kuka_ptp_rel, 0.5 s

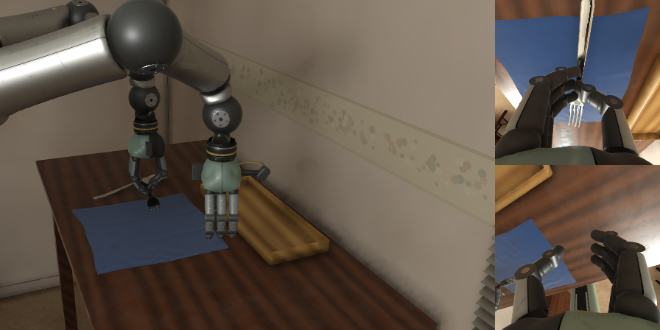R joints 118 36 -127 103 -66 17 -97, 539 -231 130, 0 0 -100, -34 -94 0, 41, tips 0 -30 145, 23 29 146, 0 29 146, -23 29 146. L joints 101 30 -110 109 -70 5 -19, 482 113 78, -1 -6 -100, 99 -13 0, 0, tips 0 2 141, 23 -5 145, 0 -9 146, -23 -4 144. Torso joints 724. Base. Camera 156 -1133 649, 41 84 -37, 90 -43 4

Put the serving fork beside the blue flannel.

R: PTP_REL {A1 0.06, A2 0.02, A3 0.02, A4 0.06, A5 -0.03, A6 0.01, A7 0.03}
R: GRIP(41.7)
L: PTP_REL {A1 -4.26, A2 -7.09, A3 -0.11, A4 -1.03, A5 2.04, A6 -4.81, A7 13.30}
